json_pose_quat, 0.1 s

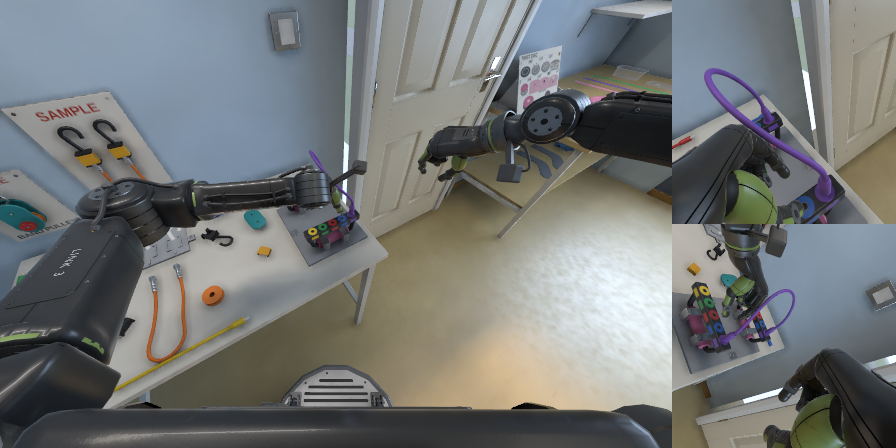R 532 -230 1057, 32 -4 -95, 47 87 12, 16, tips 15 25 124, 15 68 126, 7 43 74, -9 40 66, -21 38 59. L 551 -6 932, 14 -36 -92, -95 -32 -2, 15, tips 15 -26 124, 15 -67 126, 7 -44 74, -10 -40 66, -22 -39 60. Base. Head 0 50. Camera 100 -1 1386, 64 0 -77, 0 -100 0
{"right": {"position": [0.532, -0.230, 1.057], "rotation": [0.161, 0.252, 0.954, 0.020], "gripper": 0.016, "thumb": [0.015, 0.025, 0.124], "index": [0.015, 0.068, 0.126], "middle": [0.007, 0.043, 0.074], "ring": [-0.009, 0.040, 0.066], "little": [-0.021, 0.038, 0.059]}, "left": {"position": [0.551, -0.006, 0.932], "rotation": [0.106, 0.794, -0.575, 0.166], "gripper": 0.015, "thumb": [0.015, -0.026, 0.124], "index": [0.015, -0.067, 0.126], "middle": [0.007, -0.044, 0.074], "ring": [-0.010, -0.040, 0.066], "little": [-0.022, -0.039, 0.060]}, "base": [0.000, 0.000, 0.000], "head": [0.001, 0.872]}

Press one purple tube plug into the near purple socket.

{"right": {"thumb": [0.016, 0.025, 0.124], "ring": [-0.010, 0.040, 0.065], "little": [-0.021, 0.039, 0.058]}, "left": {"position": [0.555, -0.019, 0.928], "gripper": 0.001, "thumb": [0.016, -0.034, 0.122], "index": [0.016, -0.059, 0.123], "middle": [0.007, -0.044, 0.073], "ring": [-0.010, -0.040, 0.065], "little": [-0.021, -0.039, 0.059]}}
